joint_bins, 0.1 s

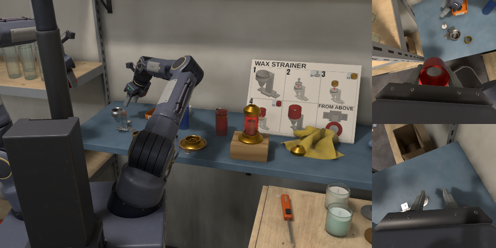R joints 10 59 41 59 142 -51 -30, 692 -60 79, 34 44 -83, 80 -61 0, 45. L joints -94 10 -72 100 -14 60 165, 438 122 265, 41 -9 -91, -59 -78 -19, 58. Torso joints 516. Base. Camera -870 -295 681, 91 -1 -42, -2 -100 -3

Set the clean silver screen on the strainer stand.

130 131 134 125 130 119 113 105 128 128 128 128 128 128 128 112 128 128 128 128
